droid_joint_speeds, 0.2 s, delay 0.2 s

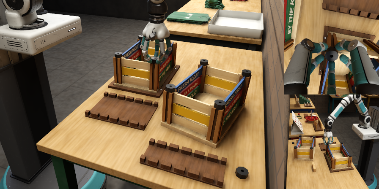R joints -16 29 106 0 45 -120, 556 147 165, -1 -1 -100, -73 68 0, 41, tips 0 -28 146, 27 -9 146, 17 23 146, -17 23 147, -27 -8 146. Torso joints 723. Base. Camera 866 -762 558, -32 80 -51, 93 38 0

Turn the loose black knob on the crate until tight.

[0.01, 0.00, 0.01, 0.04, 0.00, -1.77, 0.82, 0.000, 0.016, 0.000, -0.014, 0.006, 0.001, -0.007, -0.011, 0.000, 0.011, -0.014, 0.001, 0.014, 0.004, 0.001, 0.000, 0.000, 0.000, 0.00]
